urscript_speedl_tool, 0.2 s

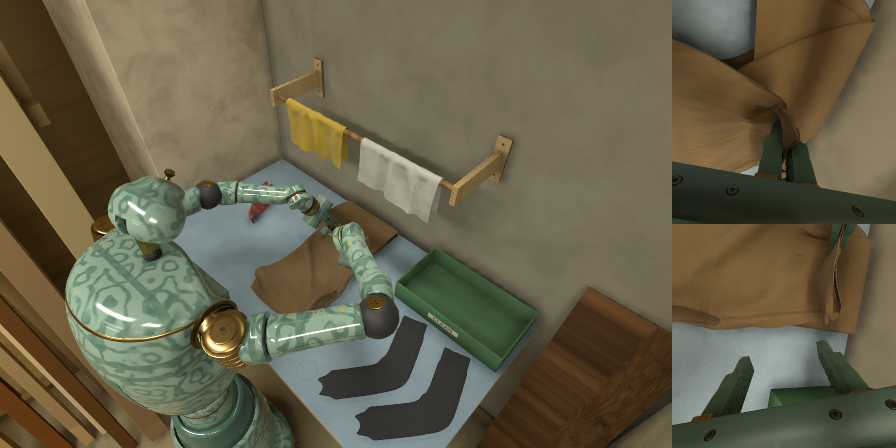R 33 973 842, 8 87 48, 31 -48 82, 71. L -32 1051 1067, 59 78 19, 58 -58 57, 6. Base. Camera 1158, -2 70 71, 100 2 0

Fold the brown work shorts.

speedl(in_tool([-0.030, 0.101, 0.028, -0.25, -0.09, 0.57]), a=5) # right
rq_move(85) # right
speedl(in_tool([0.000, 0.000, 0.000, 0.00, 0.00, 0.00]), a=5) # left
rq_move(246) # left
set_base([0.000, 0.000, 0.00])
